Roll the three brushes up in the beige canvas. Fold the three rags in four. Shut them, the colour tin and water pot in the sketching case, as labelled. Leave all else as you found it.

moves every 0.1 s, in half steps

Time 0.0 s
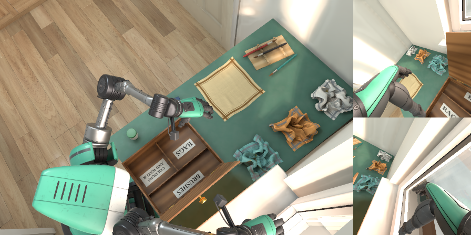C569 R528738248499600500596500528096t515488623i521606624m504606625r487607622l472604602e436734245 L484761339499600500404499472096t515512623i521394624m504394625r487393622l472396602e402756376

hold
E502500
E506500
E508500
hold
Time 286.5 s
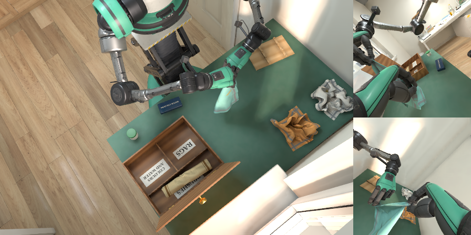C569 R517764380531594513588466533000t515539626i524550625m509550626r490543556l478542551e412770375 L518798407474594477571534561000t516455622i523446624m506447624r490457556l478458551e547784511

R496488511
R498492504499500498500
hold
L501504502
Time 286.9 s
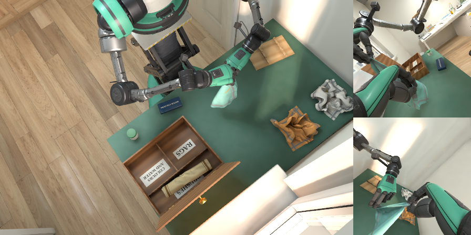C569 R517763381532594512588466534000t515539626i524550625m509550626r490543556l478542551e411770375 L518799407474594477571534561000t516455622i523446624m506447624r490457556l478458551e547784510

hold
Li499504498
Lt500500499i500499500m500499500r500501502l501501502
Lt499512502i501491501m500491501r500502507l501501503
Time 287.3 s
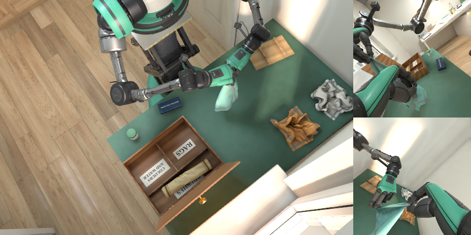C569 R517763381532594512588466534000t515539626i524550625m508550626r490543556l478542551e411770375 L518799407474594477571534561000t517455621i523445624m506446624r490458557l478459552e547784510

Lt499518503i501489501m500486502r500502506l500501505
Lt498519503i501489501m500488501l500501504
Lt499511502r500500502
R500500500 Lt500504500m500498500r500500502l500500502
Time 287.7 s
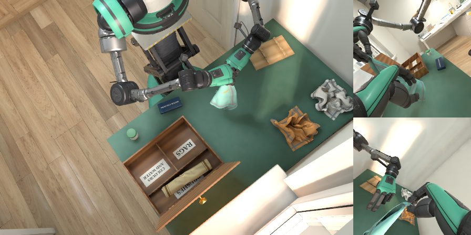C569 R517762381532594512588466534000t515539626i524550625m508550626r490543556l478542551e411770375 L518800407475594477571534561027t515474625i524433625m506432625r490460563l478460556e547784510

hold
L500498503500498500500t500501500i500498500m500499500r500500502l500500502
L497496513500494500500t500501500m500499500r500500502
L495496522500490500500t500502500i500498500m500498500
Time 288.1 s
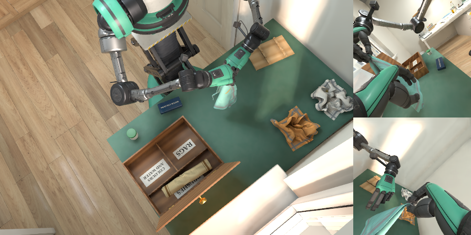C569 R517762381532594512588466534000t515539626i524550625m508550626r490543556l478542551e412770375 L518799408475594477570534563029t515475624i524431625m506431625r490460565l478460558e547784512

L493496526500488500500l501500501
L493496526500488500500t500502500i500498500m500498500r500500501
L493496526500488500500t500502500l501501501
L493496526500488500500t500503500i500497500m500498500
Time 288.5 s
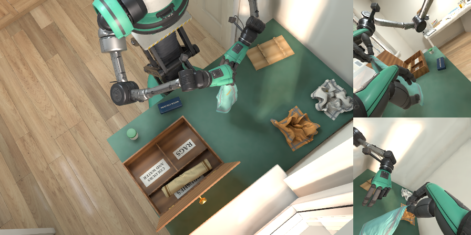C569 R517762381532594512588466534000t515539626i524550625m508550626r490543556l478542551e412770375 L517798414477594475564534569033t515477624i524429625m506429625r490460566l479460559e547782520

L495496528500488500500t500502500m500498500
L495498525500486500500
L496508524500482500500
L498516523500478500500
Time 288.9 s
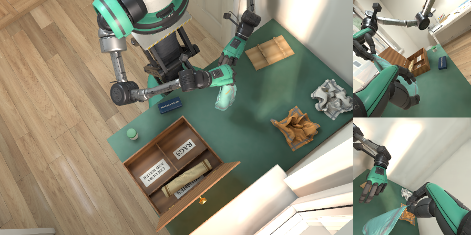C569 R517762381532594512588466534000t515539626i524550625m508550626r490543556l478542551e412770375 L516799419480594472555534576036t515478624i524428625m506428625r490460566l479461560e546779529

L500520521500476500500e494474549
L498520520500476500500
L497520521500476500500
L498518520500480500500
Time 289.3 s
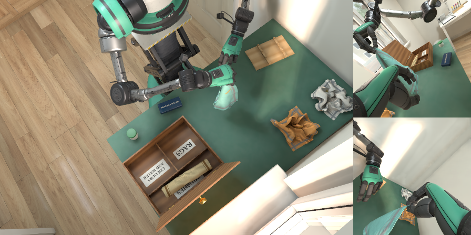C569 R517762381532594512588466534000t515539626i524550625m508550626r490543556l478542551e412770375 L516803423485594469541534585036t515478624i524428625m506428625r490460566l479461560e545774539

L499510511500488500500
hold
hold
hold
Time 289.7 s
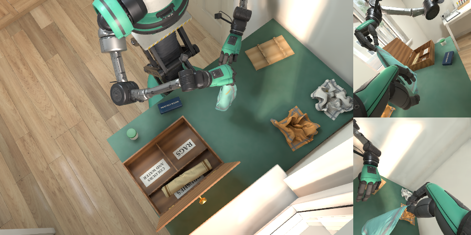C569 R517762381532594512588466534000t515539626i524550625m508550626r490543556l478542551e412770375 L516804424486594469538534586036t515478624i524428625m506428625r490460566l479461560e544773542

hold
hold
hold
hold
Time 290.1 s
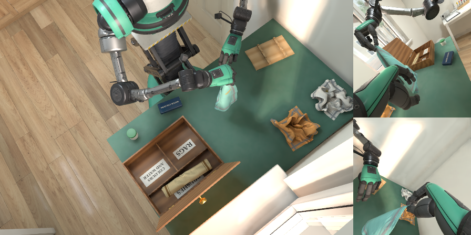C569 R517762381532594512588466534000t515539626i524550625m508550626r490543556l478542551e412770375 L516804424486594469538534586036t515478624i524428625m506428625r490460566l479461560e544773542

hold
hold
hold
hold
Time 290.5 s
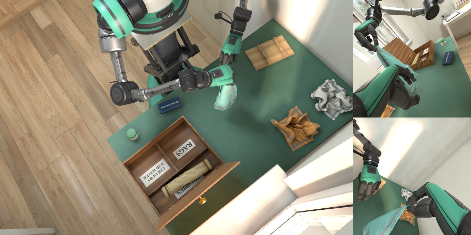C569 R517762381532594512588466534000t515539626i524550625m508550626r490543556l478542551e412770375 L516804424486594469538534586036t515478624i524428625m506428625r490460566l479461560e544773542

hold
hold
hold
hold
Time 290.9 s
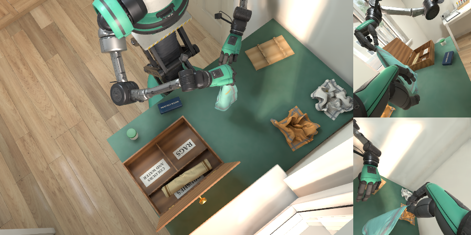C569 R517762381532594512588466534000t515539626i524550625m508550626r490543556l478542551e412770375 L516804424486594469538534586036t515478624i524428625m506428625r490460566l479461560e544773542

hold
hold
hold
hold
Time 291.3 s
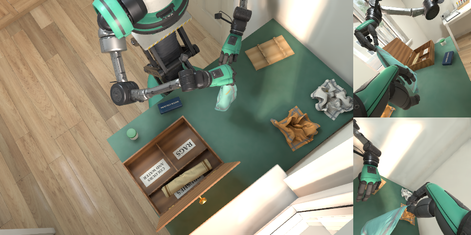C569 R517762381532594512588466534000t515539626i524550625m508550626r490543556l478542551e412770375 L516804424486594469538534586036t515478624i524428625m506428625r490460566l479461560e544773542

hold
hold
hold
hold
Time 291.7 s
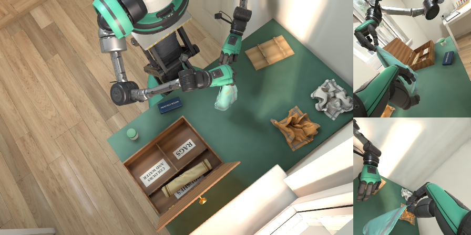C569 R517762381532594512588466534000t515539626i524550625m508550626r490543556l478542551e412770375 L516804424486594469538534586036t515478624i524428625m506428625r490460566l479461560e544773542

hold
hold
hold
hold
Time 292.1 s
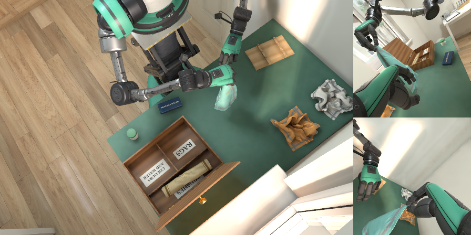C569 R517762381532594512588466534000t515539626i524550625m508550626r490543556l478542551e412770375 L516804424486594469538534586036t515478624i524428625m506428625r490460566l479461560e544773542

hold
hold
hold
R502500499 B499500500
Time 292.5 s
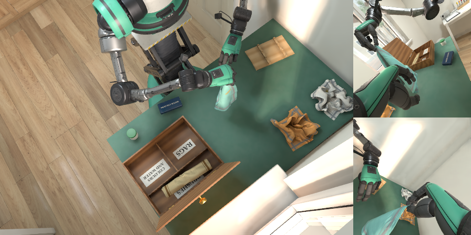C569 R517762381532594512588466534000t515539626i524550625m508550626r490543556l478542551e412770375 L516804424486594469538534586036t515478624i524428625m506428625r490460566l479461560e544773542

R503500497 B498500500
R505498493 B495500500
R508498491 B493499500
R513498487 B490499500
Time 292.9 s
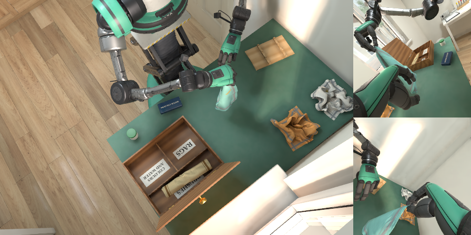C569 R517763381532594512588466534000t515539626i524550625m508550626r490543556l478542551e412769377 L515804425486594469538534586036t515478624i524428625m506428625r490460566l479461560e543773543

R513498484 B489499500
R515498480 B487500500
R518498477 B486499500
R520500478 B484499500
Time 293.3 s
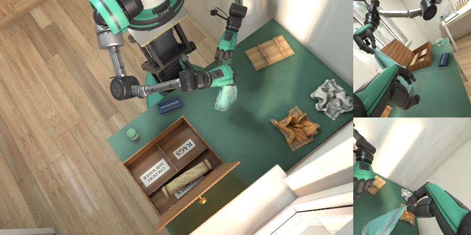C569 R517762381532594512588466534000t515539626i524550625m508550626r490543556l478542551e412768380 L511804430486594469538534586036t515478624i524428625m506428625r490460566l479461560e539773547

R519500476 B484499500
R518498475 B484499500
R521498475 B484499500
R521500475 B484499500
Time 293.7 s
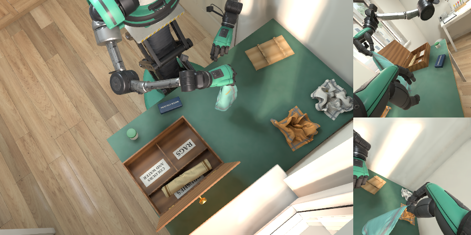C569 R517763380532594512588466534000t515539626i524550625m508550626r490543556l478542551e412765386 L507804435486594469538534586036t515478624i524428625m506428625r490460566l479461560e535773552

R520500478 B485499499
R517498480 B487499499
R514500483 B488500500
R513498484 B490500500
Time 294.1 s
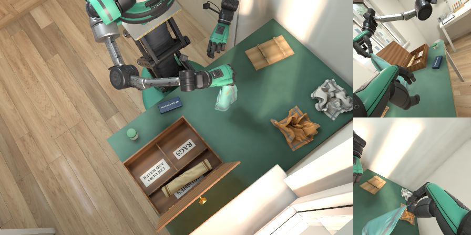C569 R517762381532594512588466534000t515539626i524550625m508550626r490543556l478542551e412763390 L503804439486594469538534586036t515478624i524428625m506428625r490460566l479461560e532773556

R511500488 B492500500
R506500492 B495499500
R503500495
hold
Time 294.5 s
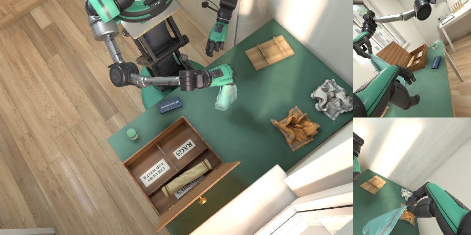C569 R517762381532594512588466534000t515539626i524550625m508550626r490543556l478542551e412762392 L502804441486594469538534586036t515478624i524428625m506428625r490460566l479461560e530773558

hold
hold
hold
hold
